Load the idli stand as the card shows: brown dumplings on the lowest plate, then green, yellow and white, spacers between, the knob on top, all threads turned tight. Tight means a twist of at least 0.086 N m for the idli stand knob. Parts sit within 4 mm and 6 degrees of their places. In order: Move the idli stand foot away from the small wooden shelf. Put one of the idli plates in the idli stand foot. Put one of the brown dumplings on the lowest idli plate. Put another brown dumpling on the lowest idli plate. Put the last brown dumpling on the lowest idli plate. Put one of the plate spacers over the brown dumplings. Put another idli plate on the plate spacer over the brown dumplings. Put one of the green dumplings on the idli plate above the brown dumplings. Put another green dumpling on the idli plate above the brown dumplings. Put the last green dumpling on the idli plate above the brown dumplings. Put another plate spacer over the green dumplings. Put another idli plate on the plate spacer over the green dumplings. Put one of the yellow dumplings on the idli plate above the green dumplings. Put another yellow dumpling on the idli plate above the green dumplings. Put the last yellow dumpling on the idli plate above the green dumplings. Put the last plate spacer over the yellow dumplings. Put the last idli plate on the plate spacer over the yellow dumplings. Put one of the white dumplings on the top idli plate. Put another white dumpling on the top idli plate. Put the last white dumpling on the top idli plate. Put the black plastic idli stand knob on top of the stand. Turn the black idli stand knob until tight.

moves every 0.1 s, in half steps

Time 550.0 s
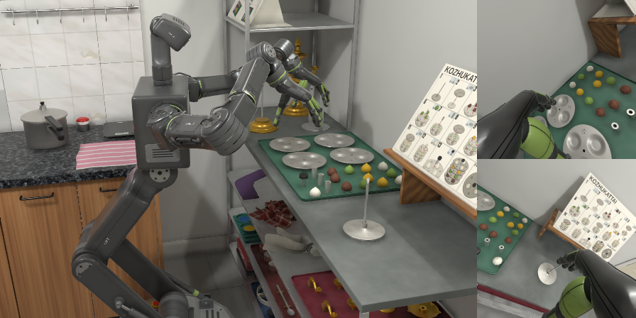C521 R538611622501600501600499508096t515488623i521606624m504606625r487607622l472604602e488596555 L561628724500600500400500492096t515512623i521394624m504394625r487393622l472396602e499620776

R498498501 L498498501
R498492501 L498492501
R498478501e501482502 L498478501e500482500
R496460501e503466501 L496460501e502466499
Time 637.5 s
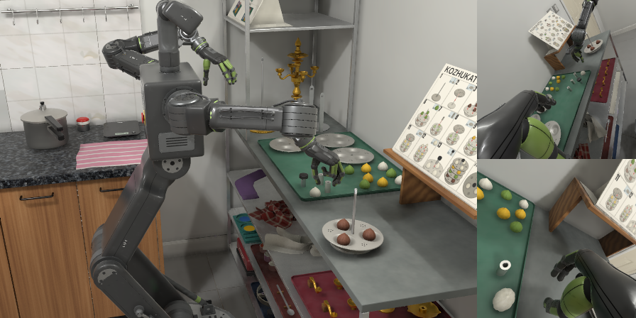C521 R567670651504600498599495484036t515521625i523572625m506572625r490540566l479539560e535598581 L476615756514599492415516550096t515512623i521394624m504394625r487393622l472396602e378589767

R493500604502476499500e523504581
R495496605502476499500e518500581
R495500605500478500500e515506582
R495500603500478500500e509508580
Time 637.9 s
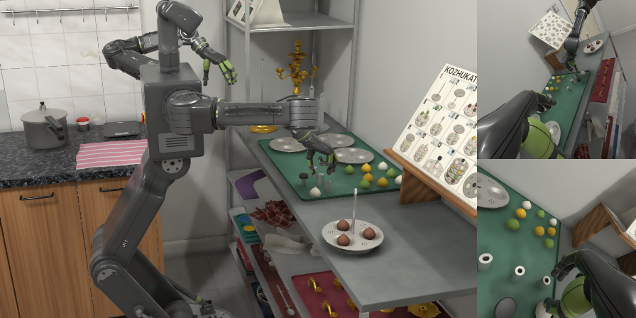C521 R566670674505600499600495500036t515521625i523572625m506572625r490540566l479539560e539599599 L476615756514599492415516550096t515512623i521394624m504394625r487393622l472396602e378589768

R495498605502478499500e505510584
R495502603502480499500e499510582
R494498601502480499500e496510579
R494498590502482499500e491508572
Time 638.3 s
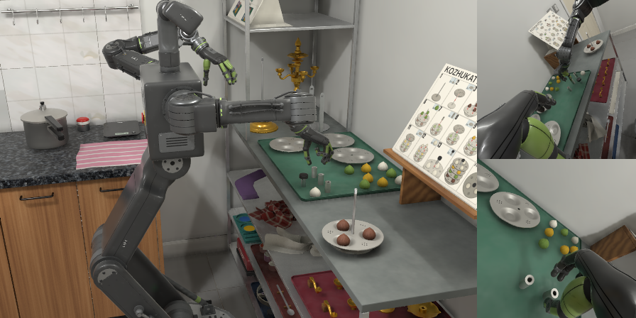C521 R565670697504600500599496516036t515521625i523572625m506572625r490540566l479539560e539601616 L476615756514599492415516550096t515512623i521394624m504394625r487393622l472396602e378589768

R496498568502486499500
R497500542502490499500
R499496520
hold
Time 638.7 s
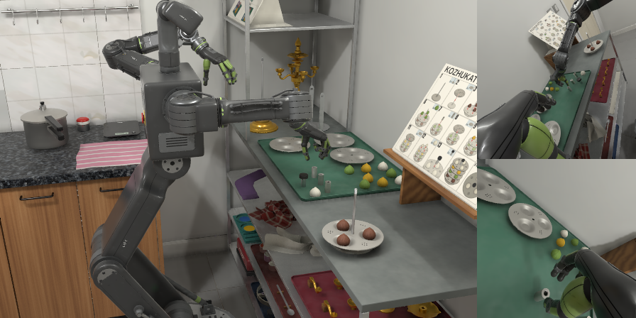C521 R565670705504600501598496522036t515521625i523572625m506572625r490540566l479539560e538602625 L476615756514599492415516550096t515512623i521394624m504394625r487393622l472396602e378589768

hold
hold
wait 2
R497498497
R498498494
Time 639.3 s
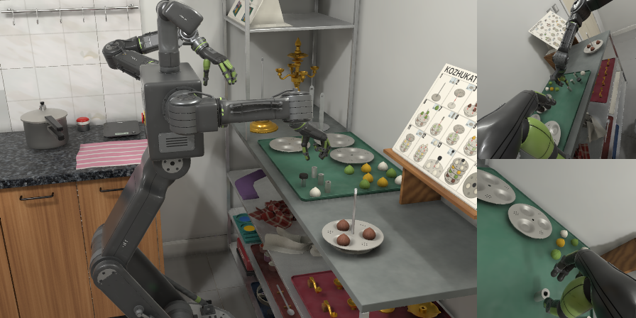C521 R565670705505600501598495521036t515521625i523572625m506572625r490540566l479539560e538602625 L476615756514599492415516550096t515512623i521394624m504394625r487393622l472396602e378589768

hold
hold
hold
R496508495
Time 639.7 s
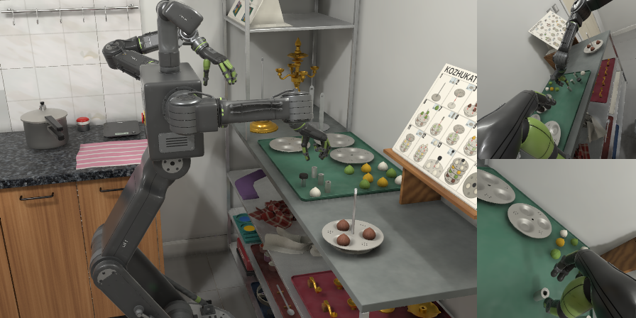C521 R565671705505600501598495521036t515521625i523572625m506572625r490540566l479539560e538602624 L476615756514599492415516550096t515512623i521394624m504394625r487393622l472396602e378589768

R495520493
R498532494
R498540494
R497536497
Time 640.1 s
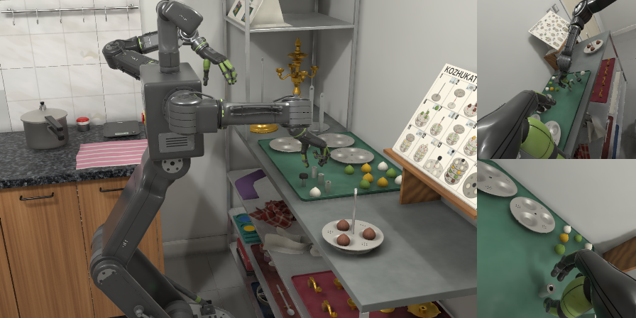C521 R564678704504600501598496521036t515521625i523572625m506572625r490540566l479539560e538606624 L476615756514599492415516550096t515512623i521394624m504394625r487393622l472396602e378589768

R499526496t500506500i501495500m500495500
R499512498e498502507
Rt500506500i500495500
R497500499t500506500i500494500m500495500
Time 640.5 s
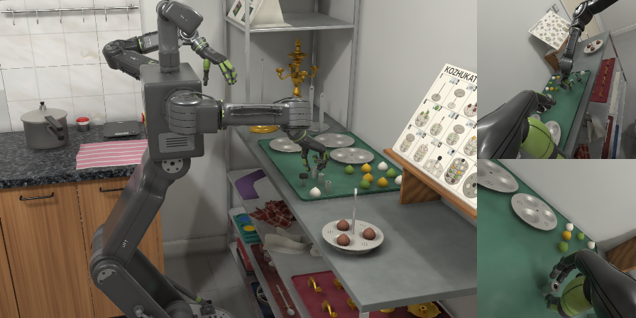C521 R565681704505600501598495521026t515527625i524567625m506567625r490540566l479539560e538608625 L476615756514599492415516550096t515512623i521394624m504394625r487393622l472396602e378590768

R497502499t500505500i500495500
R499502498t500505500i500494500m500495500
R499502498t500505500i500494500m500495500
R499502496t500505500i500494500m500495500
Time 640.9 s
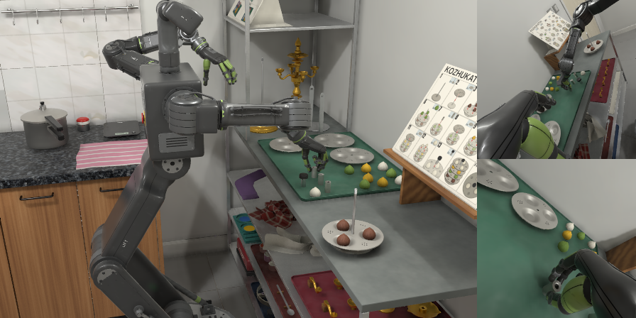C521 R565682704505600501598495521014t515532625i524560626m506562626r490540566l479539560e538609625 L476615756514599492415516550096t515512623i521394624m504394625r487393622l472396602e378589768

Rt500501500i500498500m501500500
R499502496t500506498i499498499m500498499r500500499l500500499
Rt501511496i499496498m500496498r500500497l500500497
Rt501514495i498494497m499493497l501500497
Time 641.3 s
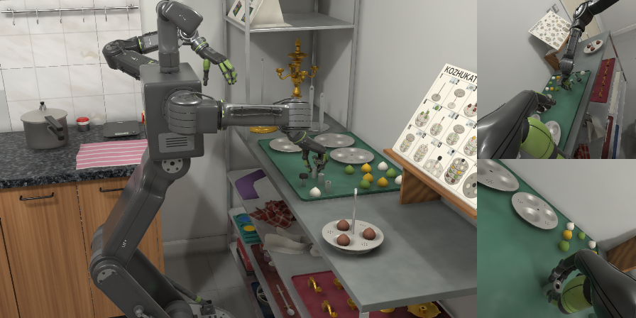C521 R564682704505600501598495521012t516534624i524559625m506562625r490540564l478539558e538609625 L476615756514599492415516550096t515512623i521394624m504394625r487393622l472396602e378589768

Rr500500497
R499496498t500508498i499496499m500495498r500500497l501501497
R499478498t500507498
R499458496r500500497
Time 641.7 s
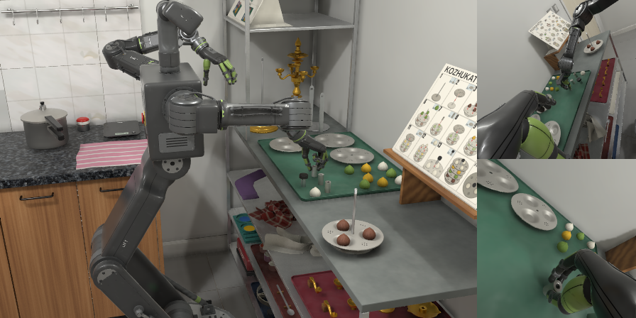C521 R565680704505600501598495521012t515534624i524559625m506562625r490540561l479540555e538608625 L476615756514599492415516550096t515512623i521394624m504394625r487393622l472396602e378589768

R500436478500504500500r500500497l500500498
R504424455500510500500e509450462 Le500500500
R508434426500518500500t500509497r500501497l500500498e508452443
R508452405500524500500t500510497m500495498l500501498e506462431
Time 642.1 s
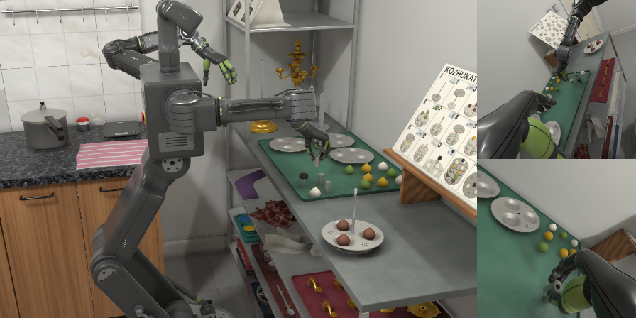C521 R565666693505600501599495512012t515534624i524559625m506562625r491541558l479540553e539599617 L476615756514599492415516550096t515512623i521394624m504394625r487393622l472396602e378589768

R508462394500528500500t501512496i499495498m500494497
R508464392498528501500r499501499
R508464392498528501500l500501499
R508466394500526500500r499501499e488474419
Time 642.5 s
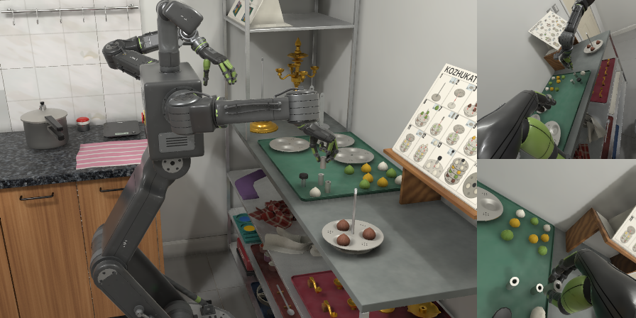C521 R567659670505600500600495492011t515534624i524558625m507562625r490542557l478541551e539594599 L476615756514599492415516550096t515512623i521394624m504394625r487393622l472396602e378589768

R510464393500526500500r500501499
R509464391498528501500
R508466392498528501500
R509466391498528501500e470482424
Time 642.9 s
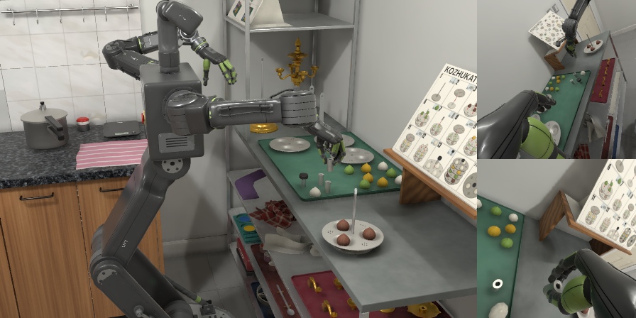C521 R569652647505600499596495472011t515534624i524558625m507562625r490542556l478542551e535590582 L476615756514599492415516550096t515512623i521394624m504394625r487393622l472396602e378590768

R510466393498530501500e467482427
R510466393500530500500e463484433
R508468394500530500500
R510468393498532501500
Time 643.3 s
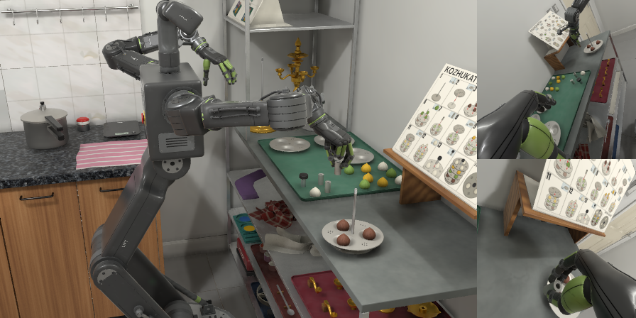C521 R571645624504600498587495451011t515534624i524558625m507562625r490542556l478542551e526587566 L476615756514599492415516550096t515512623i521394624m504394625r487393622l472396602e378590768

R510468393498530501500
R512470392500528500500
R511470391500526500500e454502447
R512472392498524501500e453500452
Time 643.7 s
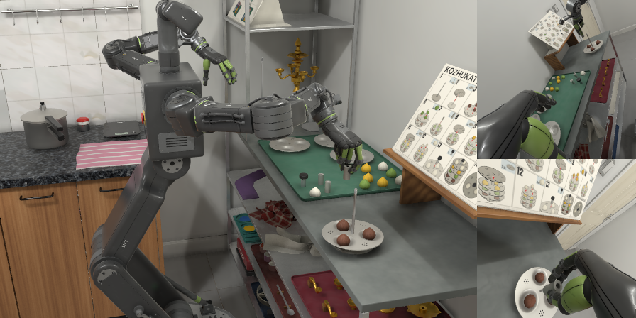C521 R574639601503600497575496435011t515534624i524558625m507562625r490542556l478542551e517588554 L476615756514599492415516550096t515512623i521394624m504394625r487393622l472396602e378589768

R512474397498522501500e456504457
R513478405498522501500e463508465
R510482425499518498500e474508478
R507488452499512498500e481502484
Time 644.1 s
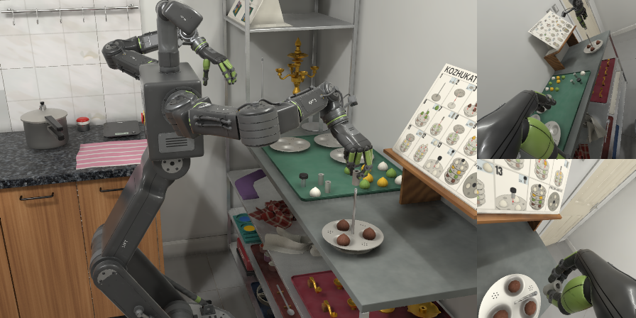C521 R576635583503600497565496424011t515534624i524558625m507562625r490542556l478542551e509589546 L476615756514599492415516550096t515512623i521394624m504394625r487393622l472396602e378589768

R503494475
R500496494498502501500
hold
hold
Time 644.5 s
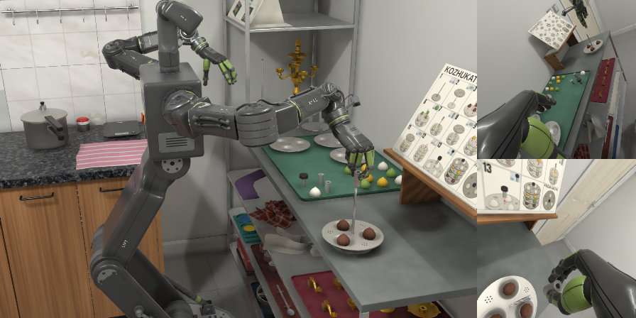C521 R576634581503600496564495423011t515534624i524558625m507562625r490542556l478542551e508589545 L476615756514599492415516550096t515512623i521394624m504394625r487393622l472396602e378589768

hold
hold
R501500502
hold
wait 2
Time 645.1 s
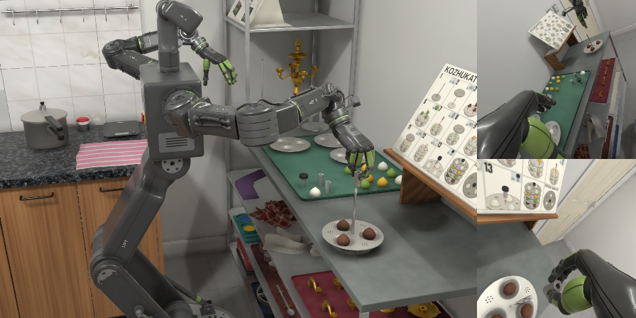C521 R577634582503600496564495423011t515534624i524558625m507562625r490542556l478542551e508589546 L476615756514599492415516550096t515512623i521394624m504394625r487393622l472396602e378589768

R501506515
R503512529
R505514535501500497500
R505512530
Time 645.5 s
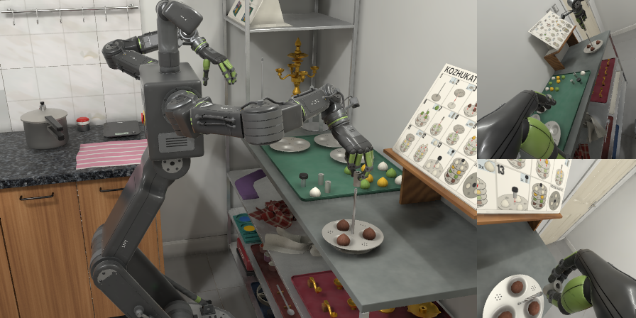C521 R577637586503600496564495423011t515534624i524558625m507562625r490542556l478542551e511589548 L476615756514599492415516550096t515512623i521394624m504394625r487393622l472396602e378589768

R503512518
R500510504
R498510494
R497510493
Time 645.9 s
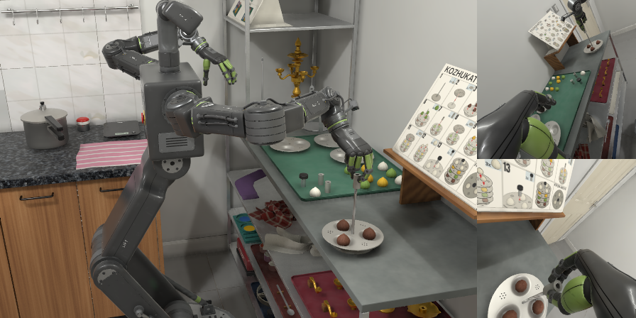C521 R578640588504600496564495423011t515534624i524558625m507562625r490542556l478542551e512590549 L476615756514599492415516550096t515512623i521394624m504394625r487393622l472396602e378589768

R498510494
R497510499
hold
R501500502
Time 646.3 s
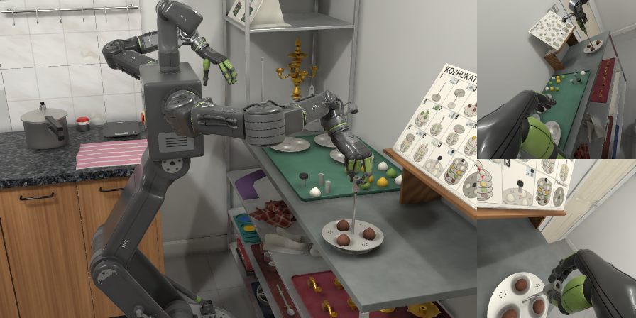C521 R577641588504600496564495423011t515534624i524558625m507562625r490542556l478542551e512591549 L476615756514599492415516550096t515512623i521394624m504394625r487393622l472396602e378589768

hold
R500498500
R499500498
R500514500
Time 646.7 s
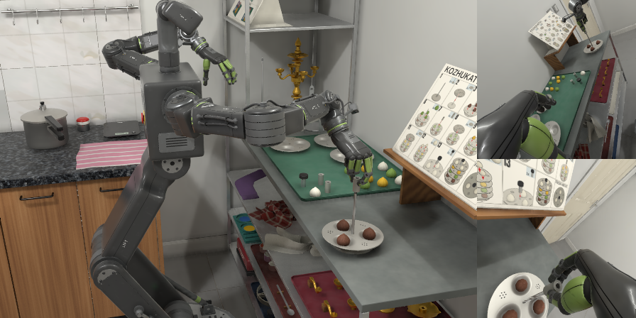C521 R578642588504600496564495423011t515534624i524558625m507562625r490542556l478542551e512591549 L476615756514599492415516550096t515512623i521394624m504394625r487393622l472396602e378589768

R498530501502500499500
R497546499508500493500
R497558497513500484500
R497566497517498478500
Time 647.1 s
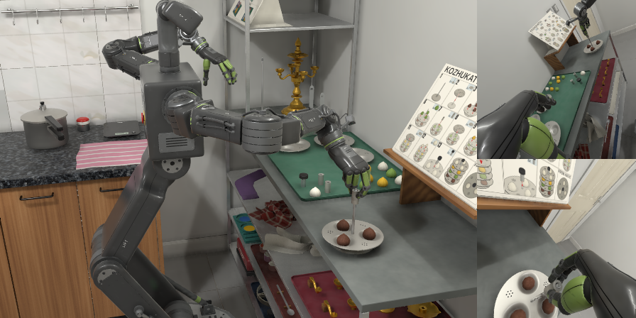C521 R578653588511599503564495423011t515534624i524558625m507562625r490542556l478542551e510595547 L476615756514599492415516550096t515512623i521394624m504394625r487393622l472396602e378589768

R495568498520498475500e465526471
R495566498522498474500
R495566498522498474500
R497560497519498478500
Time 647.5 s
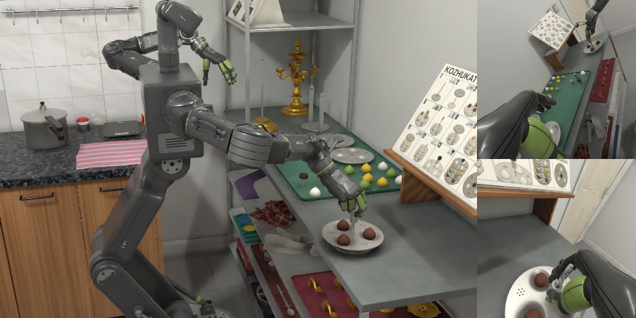C521 R577667588529594518564495423011t515535624i524558625m507562624r490542556l478542551e503601541 L476615756514599492415516550096t515512623i521394624m504394625r487393622l472396602e378590768

R497552499516500481500
R498540501510500487500m499493498r500501500
R498526501t501508498i500497499m499494498
R499512503t500503500i500499500m500498500r499500500
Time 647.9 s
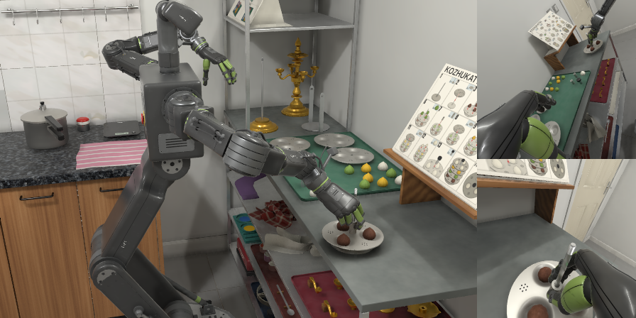C521 R577675588536590524564495423011t515535624i524558625m506562624r490543556l478542551e501604540 L476615756514599492415516550096t515512623i521394624m504394625r487393622l472396602e378590768

Rt500499500i500501500m501501500r500499500
Rt500497500i500504500m501503500
R500498500t500494500i500505500m500504500
Rt500492500i500510500m500507500r500499504l501498502
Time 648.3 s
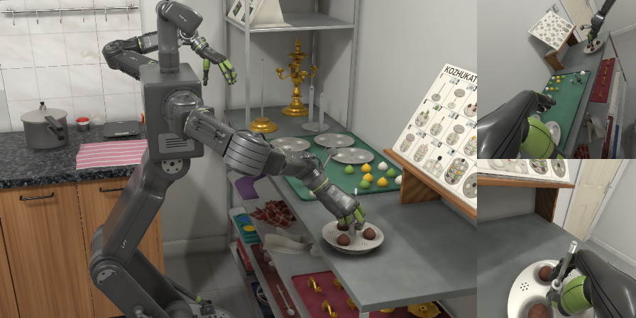C521 R577675588536590524564495423019t515530624i524562625m506566625r490542556l478542551e502605540 L476615756514599492415516550096t515512623i521394624m504394625r487393622l472396602e378590768

Ri500507500m500506500l501497503
Rm500501500r500499507l500499504
Rr500499505l500499503
Rr500499504
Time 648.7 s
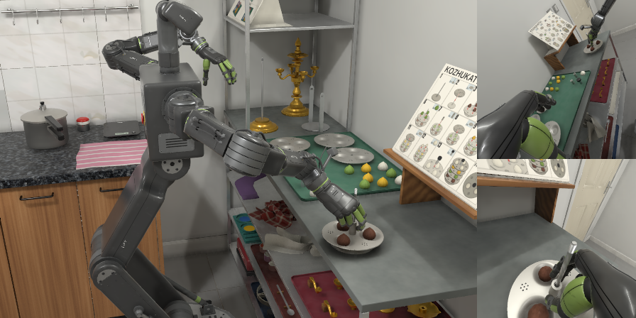C521 R577675588536590524564495423028t515526624i524568625m506569625r490540563l478539555e502605540 L476615756514599492415516550096t515512623i521394624m504394625r487393622l472396602e378590768

Rr500500502l500500502
Rr500500502l500500502
Rr500500502
R500496500l500500502
R500482500
R497464499l501500502
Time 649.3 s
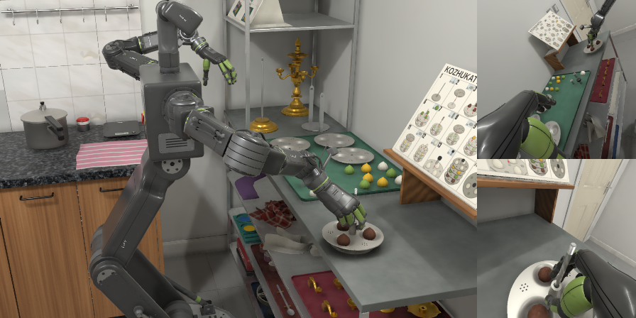C521 R577674588536590524564495423028t515526624i524568625m506569625r490540566l478539558e501604540 L476615756514599492415516550096t515512623i521394624m504394625r487393622l472396602e378590768

R483446485
R470440473t500493500i500507500m500506500
R473460470495500508500t500491500i500508500m500508500
R487486477489500515500
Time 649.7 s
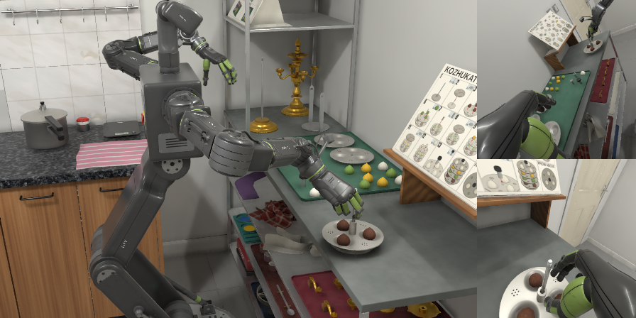C521 R573663583534591522564495423038t515521624i524574625m506573625r490540566l479539560e493603535 L476615756514599492415516550096t515512623i521394624m504394625r487393622l472396602e378590768

R506510487483500522500
R518524495479498528500e552488529
R512524498477498530500e555486532
R499514496477498528500e543486528
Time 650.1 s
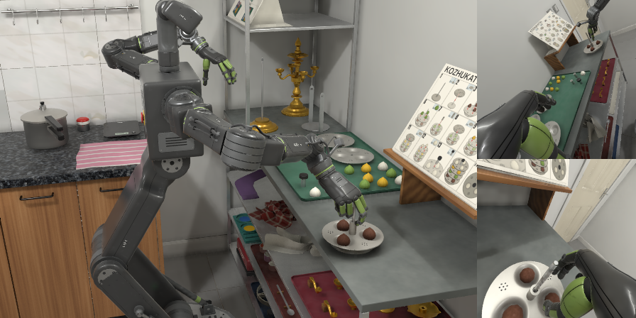C521 R574667581516598509565496424045t515517624i524576625m506576625r490540566l479539560e501601540 L476615756514599492415516550096t515512623i521394624m504394625r487393622l472396602e378589767

R486506492479498523500
R482498492485500517500
R487496494493500509500
hold
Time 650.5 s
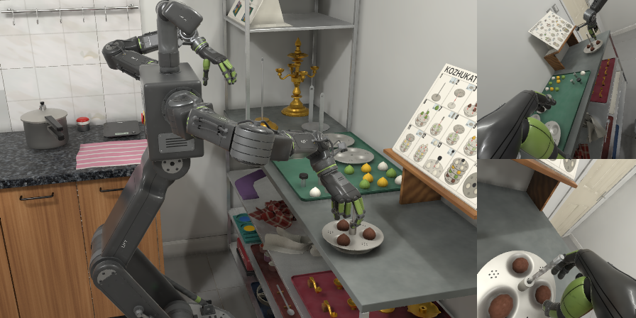C521 R570668579503600498566497425045t515517624i524576625m506576625r490540566l479539560e505599542 L476615756514599492415516550096t515512623i521394624m504394625r487393622l472396602e378590768

hold
hold
hold
R499514496498500501500
R497530493499500503500
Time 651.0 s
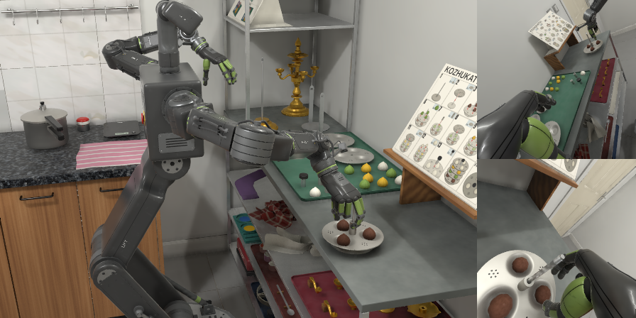C521 R570669579503600498566497425045t515517624i524576625m506576625r490540566l479539560e505600542 L476615756514599492415516550096t515512623i521394624m504394625r487393622l472396602e378590768

R497540493
R499542496
R499538498
R499532498
